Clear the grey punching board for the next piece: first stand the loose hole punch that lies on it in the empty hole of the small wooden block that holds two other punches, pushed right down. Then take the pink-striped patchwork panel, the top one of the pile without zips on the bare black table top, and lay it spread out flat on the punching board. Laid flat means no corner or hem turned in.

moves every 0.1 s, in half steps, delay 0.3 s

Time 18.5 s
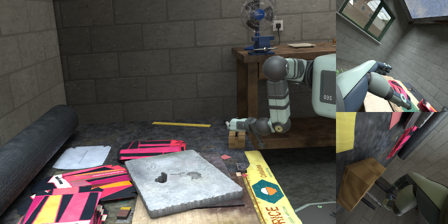C515 R566621645508522597400498509001t515528591i516545592m505538552r491536547e592549581 L637568441402500519519513597081t513510603i518411604m503411605r489410602e741588501

R500512502t503516491i504484488
R500512502t503519489i504482486
R502512502t504521487i505481484
R502512502t504523485i505479482m500501499
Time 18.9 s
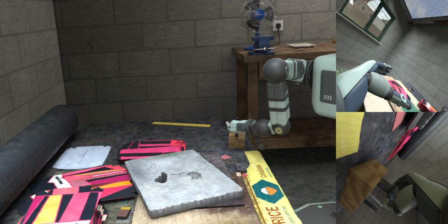C515 R566623645508522597400498509000t514529590i516545592m505537553r491536547e592551581 L637568441402500519519513597081t513510603i518411604m503411605r489410602e741588501

R500512500i505479481
R500516500
R502518502
R502516502
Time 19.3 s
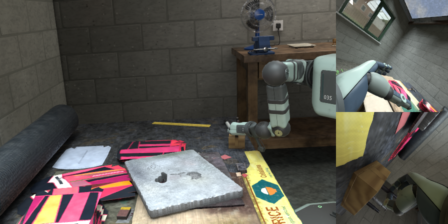C515 R566625645508522597400498509000t514529590i516545592m505538553r491536547e592554581 L637568441402500519519513597081t513510603i518411604m503411605r489410602e741588501

R502512502
hold
hold
R502502502t506517490i504482487
